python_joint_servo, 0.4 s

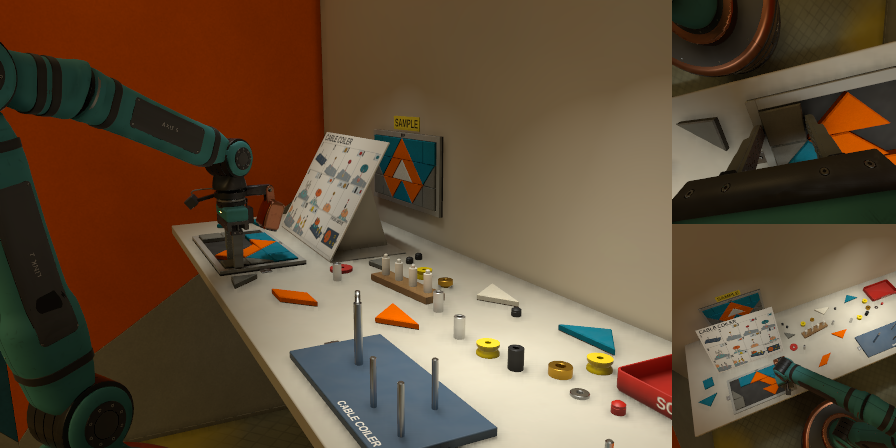R joints -14 -16 129 0 67 34, 453 97 25, 0 0 -100, 33 94 0, 58. Camera -245 -1051 389, 64 74 -22, 75 -66 -3
arm.servo_j([-0.245, -0.278, 2.254, -0.004, 1.163, 0.585])
arm.gripper.move(0.058)

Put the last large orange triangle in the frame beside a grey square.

arm.servo_j([-0.149, -0.313, 2.192, -0.003, 1.260, 0.363])
arm.gripper.move(0.064)
